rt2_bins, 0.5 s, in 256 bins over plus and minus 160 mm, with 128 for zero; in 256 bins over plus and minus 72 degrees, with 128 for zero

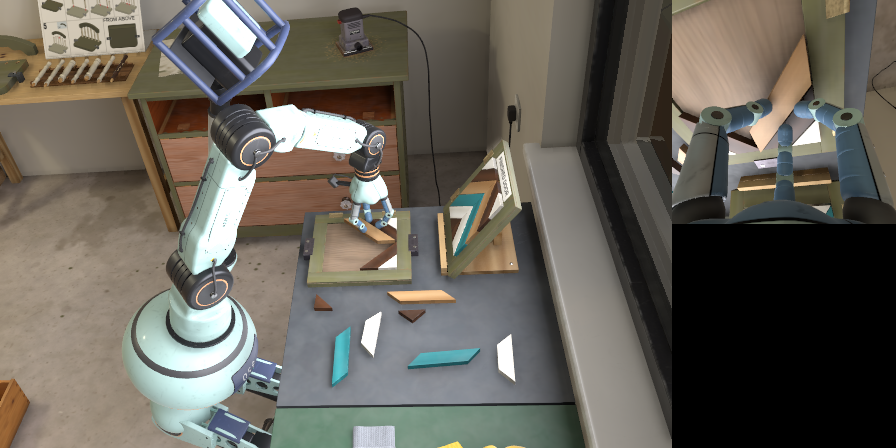R 284 333 44, -2 -4 -100, 49 87 -5, 27, tips 0 -23 146, 17 11 145, -16 11 144. Base. Camera 768 -947 1226, -31 69 -65, 94 32 -11

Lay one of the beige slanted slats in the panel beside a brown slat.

0 130 130 124 128 128 128 233 128 128 128 128 128 128 128 128 128 128 128 128
